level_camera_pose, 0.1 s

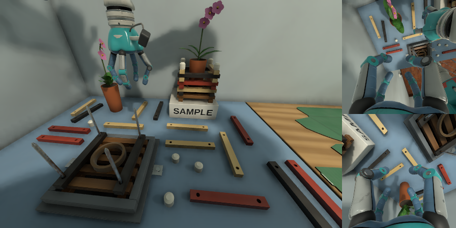R -115 103 340, -1 100 0, -100 -1 1, 58, tips 0 -36 123, 36 0 123, 0 36 123, -36 0 123. L -250 -82 302, 0 100 0, 91 0 42, 43, tips 0 28 123, 28 0 123, 0 -28 123, -28 0 123. Base. Head -25 33. Camera 246, 0 54 84, 100 0 0
R471526335499600500400499501058t500500500i500500500m500500500r500500500 L437480326500600500591500542043t500500500i500500500m500500500r500500500 B500500500 E500500

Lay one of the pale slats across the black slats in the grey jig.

R471531340499600500405499531059 L437480325500600500591500542044t500500499
